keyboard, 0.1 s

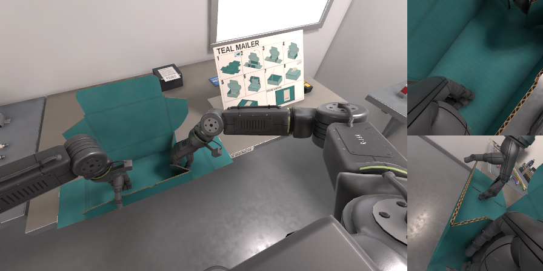R -70 544 332, -4 99 -10, -98 -6 -19, 7, tips 13 30 104, 17 49 105, 3 49 105, -10 50 102, -23 52 92. L -232 531 230, 14 85 -50, 16 -52 -84, 81, tips 13 10 103, 18 -89 104, 3 -88 105, -10 -90 102, -23 -87 86. Base. Camera 570, 0 75 66, 100 0 0

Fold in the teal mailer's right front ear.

R> a4 s6 k1 L> middle 0 -1 0
